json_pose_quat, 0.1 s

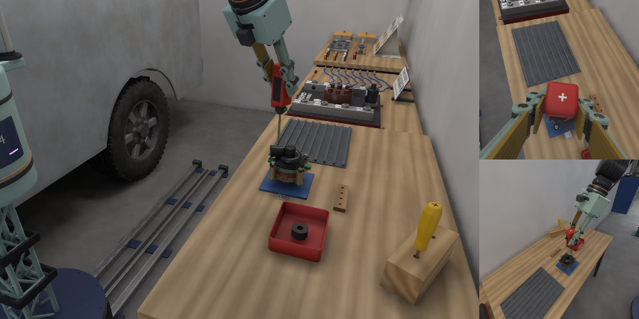R 804 322 301, 24 46 -85, 89 -45 1, 41. Base. Camera 985 -551 568, -28 83 -49, 94 33 2
{"arm": {"position": [0.804, 0.322, 0.301], "rotation": [0.137, -0.819, -0.506, -0.234], "gripper": 0.041}, "base": [0.000, 0.000, 0.000]}

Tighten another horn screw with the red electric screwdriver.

{"arm": {"position": [0.803, 0.293, 0.283], "rotation": [0.139, -0.821, -0.502, -0.233], "gripper": 0.032}}
